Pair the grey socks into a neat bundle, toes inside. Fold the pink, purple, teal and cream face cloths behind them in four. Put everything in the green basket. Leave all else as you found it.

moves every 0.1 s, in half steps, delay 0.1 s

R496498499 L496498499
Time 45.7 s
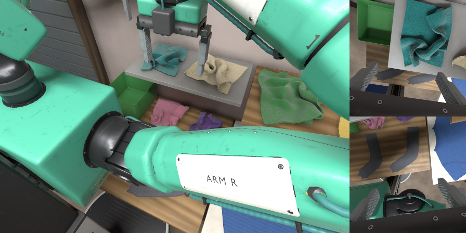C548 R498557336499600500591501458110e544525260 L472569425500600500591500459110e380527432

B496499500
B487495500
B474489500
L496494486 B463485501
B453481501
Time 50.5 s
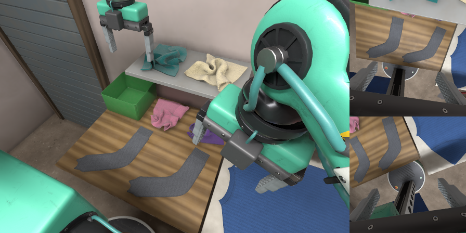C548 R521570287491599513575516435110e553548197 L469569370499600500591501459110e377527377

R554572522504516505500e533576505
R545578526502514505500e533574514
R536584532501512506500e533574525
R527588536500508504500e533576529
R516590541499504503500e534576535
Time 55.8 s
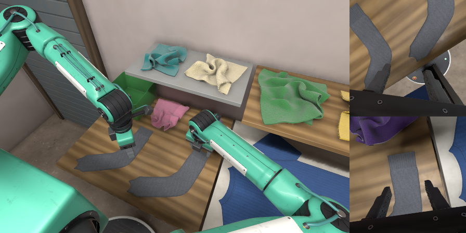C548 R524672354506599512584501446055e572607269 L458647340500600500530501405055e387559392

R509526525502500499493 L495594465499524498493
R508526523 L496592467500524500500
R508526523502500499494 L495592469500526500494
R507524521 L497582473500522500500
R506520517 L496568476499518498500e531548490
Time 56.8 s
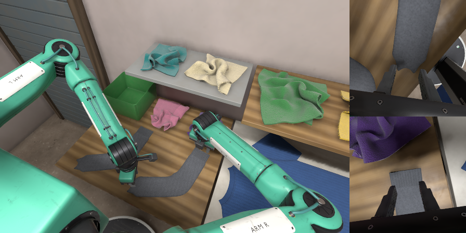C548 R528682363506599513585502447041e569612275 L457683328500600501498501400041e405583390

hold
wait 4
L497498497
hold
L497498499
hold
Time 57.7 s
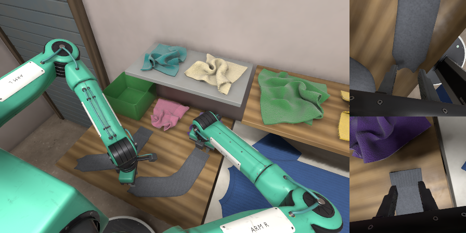C548 R528682363506599513585502447039e569612275 L457682328500600501498501400039e405583390

hold
R497500499 L497502499
R497506499 L497506499
R496512500 L497514497
R493518499 L495520498
R493526499 L495526498497500499500
R493530499 L495532498
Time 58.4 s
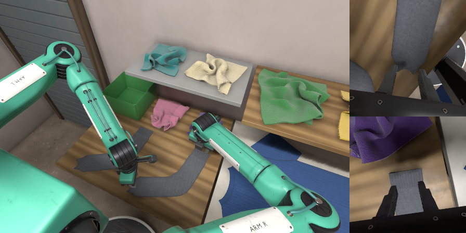C548 R527685364506599513585502447039e569613276 L457686328500600501498501400039e405585390

R493526499 L495530498
R493522499 L498522496
R495514498 L498516496
R497508499 L497510497
hold
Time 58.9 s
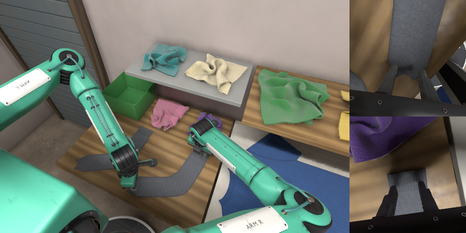C548 R526692364506599513585502447039e568617277 L456693327500600499498499400039e405591390

hold
hold
R497498499
R497502499 L498502501
R497504499 L498504501
R498504501 L497504499
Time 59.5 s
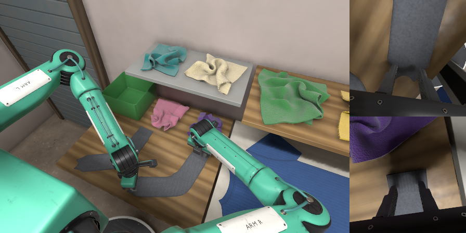C548 R526694364506599513585502447039e567617277 L456694327500600499498499400039e405592390

R498502501 L497502499
R497504499 L497504499
hold
hold
hold
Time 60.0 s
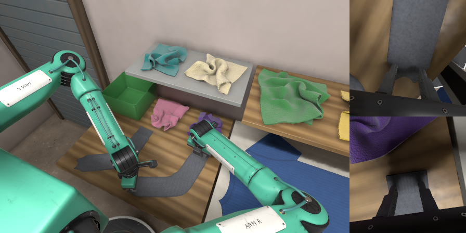C548 R526695364506599513585502447039e567618277 L456695327500600499498499400039e405593390

R497500499 L497500499
R498502501 L497502499
R500504500 L497504499
R499504498 L499504498
R497502499 L499504498
R497502499 L497502499
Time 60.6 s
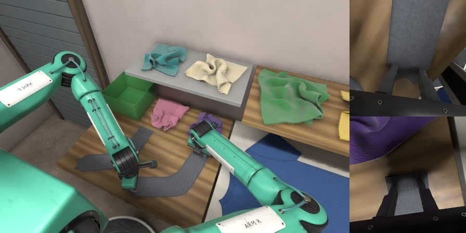C548 R526696364506599513585502447039e567618277 L456696327500600499498499400039e406594390

R498504501 L497502499
R498504501 L497504499
R497502499 L497504499
R497502499 L497504499
R497504499 L497504499
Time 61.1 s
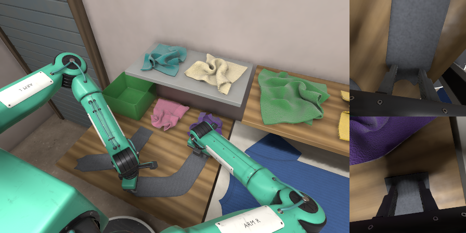C548 R526698364506599513585502447039e567619278 L456697327500600499498499400039e406595389

R498504501
R500504500 L497502499
L497504499
L497504499
L500504500
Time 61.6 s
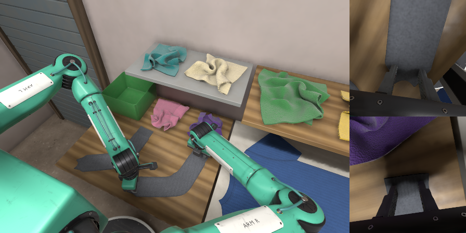C548 R526698364506599513585502447039e566619278 L456699327500600500498500400039e406596389

L500504500
L497504499
L497504499
L497504499
hold
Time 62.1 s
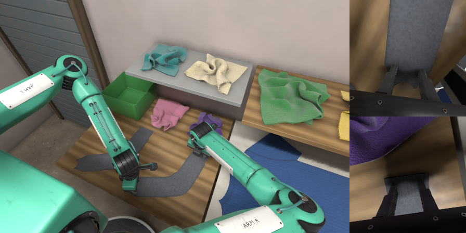C548 R526698364506599513585502447039e566619278 L456700327500600499498499400039e406597389

L497504499
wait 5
R497504499499500498494 L497502499500500500494
hold
R500504500500500500500 L497504499500500500493
hold
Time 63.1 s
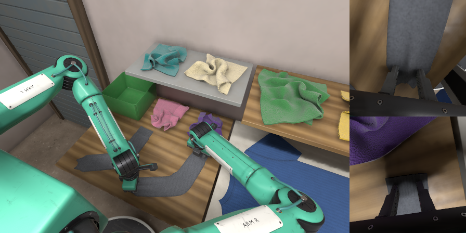C548 R526698364506599512585501447033e566619278 L456700327500600500498500400033e406597389

R499502498500500500493 L497502499498500501493
hold
R497504499 L500504500
hold
R497504499500500500493 L497504499500500500494
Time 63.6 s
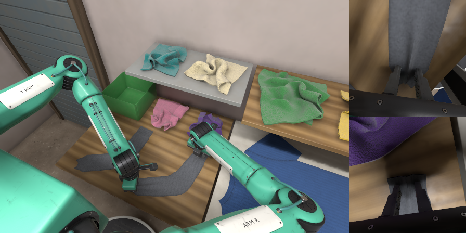C548 R526698364506599513585502447026e566619278 L456700327500600499498499400026e406597389

hold
L497502499
hold
R499504498500500500493 L497504499500500500493
hold
hold
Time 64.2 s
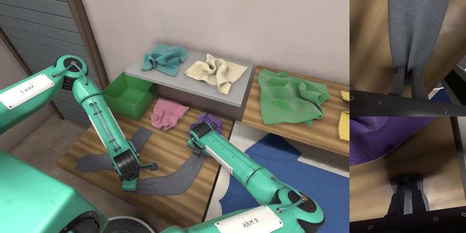C548 R526698364506599513585502447013e566619278 L456700327500600500498500400013e406597389

hold
R497502499500500500493 L497504499500500500493
R499504498500500500493 L497502499500500500493
hold
L497504499
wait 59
R497500499 L497498499
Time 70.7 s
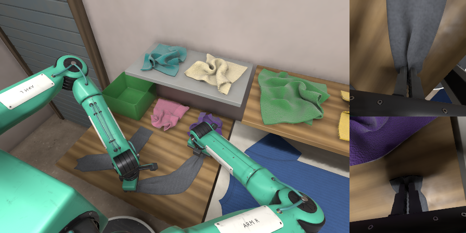C548 R526698364505599513585502447005e566619278 L456700327500600500498500400005e406597389

R497492499 L497490499498500501500
R497478497 L497476499496500502500
R495464498 L495464498496500502500
R492456497 L491458495496502502500
R492456497 L489458496496502502500
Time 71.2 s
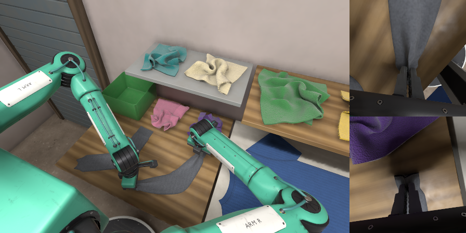C548 R526693364506599513585502447005e567618277 L456694327499600497498497400005e405594390

R488460499 L488462497495500502500
R483464501 L486464498495498502500
R473466503 L474468501495498502500e474476512
R460468509499498498500 L461470502495498502500
R449470512 L452470506495498502500
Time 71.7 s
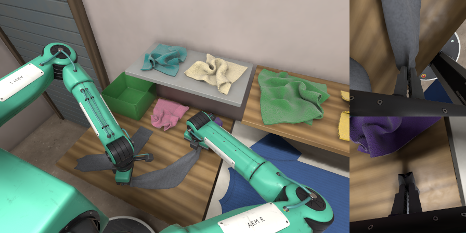C548 R521683364506599513585502447005e568614279 L451684327497600493498493400005e399587392

R439472516500498500500 L444472508495498502500
R432474520500496500500 L437474511495496502500
R428478521 L433478513495496502500e430478516
R427480524500498500500 L432482515495498502500
R427484524500498500500 L433486517495498504500
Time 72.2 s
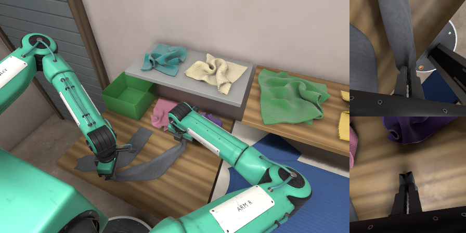C548 R504676370506599512586501449005e563614291 L435678330495599487501487401005e383581397

R431490527500496500500 L438490519495498504500
R437496526 L441496520497498503500
R439500525502498499500 L442500522499498503500
R438502528502498499500 L445502523498498501500e429490499
R437502531500496500500 L443504524500498500500
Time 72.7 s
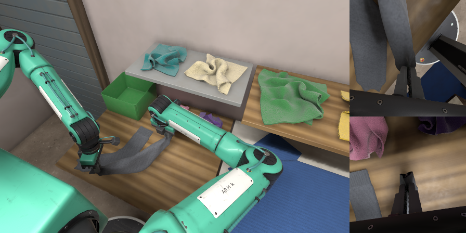C548 R487675377506599513587501451005e553616305 L419676336493598484504484401004e363579399

R435504532 L443504524500496500500e415510492
R437506531500498500500 L443506524501496502500e405526490
R440508532502498499500 L445508523e401536486
R445508529502496499500 L448510521501498502500e405540479
R452510526 L454510519e417536476
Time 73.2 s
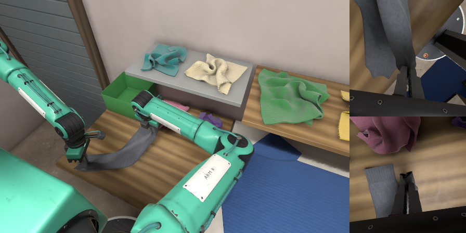C548 R469677386506599513589500454005e540618319 L403678343493598484506484402004e339583397

R461512524500498500500 L462512517502498499500e428528476
R466514522500498500500e478508514 L468514517504498498500e442518478
R472520521 L472520520506498499500e453518479
R478526523 L477526522510498498500e458526480
R481536522 L480536524509500496500e463536477
